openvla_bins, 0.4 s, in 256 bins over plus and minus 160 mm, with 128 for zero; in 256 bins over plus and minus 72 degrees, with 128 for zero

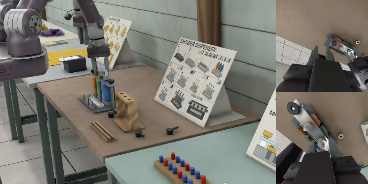R -162 -88 2044, 10 95 29, 99 -8 -8, 42. L -253 -239 2187, 8 96 28, 65 17 -74, 28. Base. Camera 615, -7 -96 -28

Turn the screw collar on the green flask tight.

128 128 128 119 47 103 115 128 128 128 128 128 128 75 128 128 128
